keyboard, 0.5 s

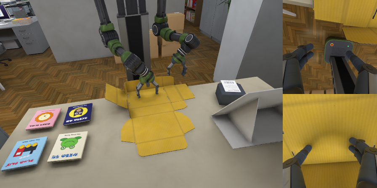R -7 577 757, 0 100 -1, -99 -1 -15, 98, tips 0 -58 146, 12 57 147, -12 58 147. L 198 551 930, -9 100 -1, -99 -9 -15, 85, tips 0 52 146, 12 -50 147, -12 -51 147. Base. Camera 595, -5 61 79, 100 8 0

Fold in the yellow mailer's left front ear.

R> z4 thumb 0 -1 -1 L> d3 f3 s8 k2
